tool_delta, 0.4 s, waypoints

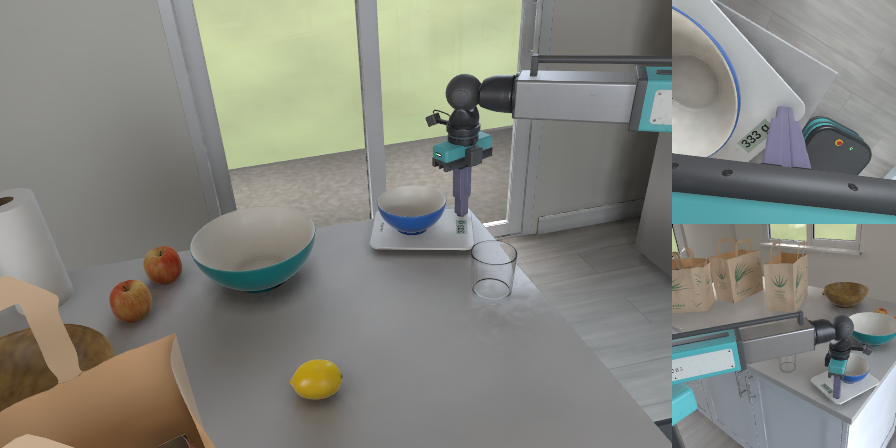R 229 601 1073, 0 100 0, 86 0 50, 0. Camera 635, -5 50 87, 100 9 0

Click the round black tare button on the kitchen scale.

R500500503500500500500
